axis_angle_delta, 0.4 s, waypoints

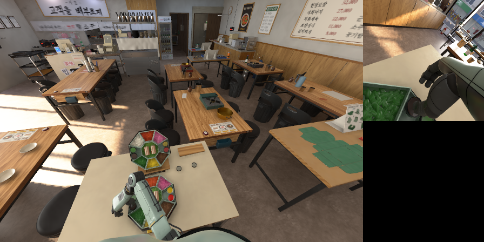R 67 460 865, 0 -1 -100, -93 37 -1, 49, tips 21 22 148, 31 90 150, 8 90 150, -13 49 80. Base. Head 38 40. Camera 97 51 1764, 60 47 -64, 61 -79 0

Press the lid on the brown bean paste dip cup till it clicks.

position: 0.0 -0.1 -1.6; rotation: -0.20 0.97 0.17 0.2; thumb: -0.1 0.1 0.0; index: 0.0 -0.1 0.0; middle: 0.0 0.0 0.0; ring: 0.0 0.0 -0.1
base: 0.0 0.0 0.0
